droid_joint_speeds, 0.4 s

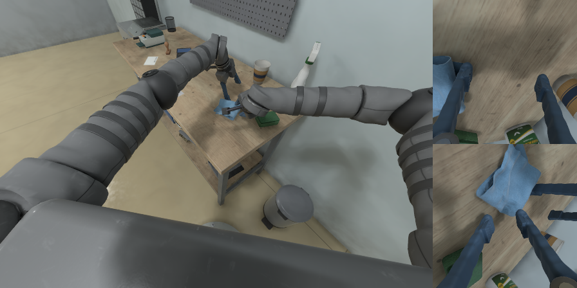R joints 90 26 -102 107 -161 78 -52, 631 -15 959, 68 16 -72, 56 52 64, 37. L joints 83 1 -77 26 -117 79 65, 791 37 939, 28 -30 -91, 86 -34 38, 105. Camera 91 12 1416, 57 9 -82, 16 -99 0

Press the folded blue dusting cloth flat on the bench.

[0.39, 0.21, 0.04, 0.10, 0.78, -0.06, -0.80, 0.59, 0.00, 0.00, 0.00, 0.00, 0.00, 0.00, 0.00, 0.15]
